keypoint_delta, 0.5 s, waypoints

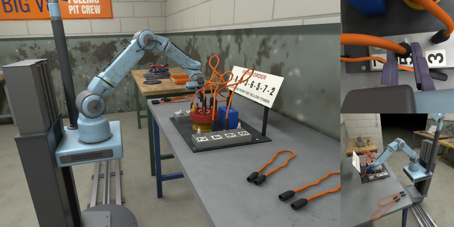R 167 320 1195, 22 71 -67, -95 0 -32, 18. Base. Camera 1297, -1 33 94, 100 3 0

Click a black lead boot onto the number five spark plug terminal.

R505504482484502497517503508 B500500500
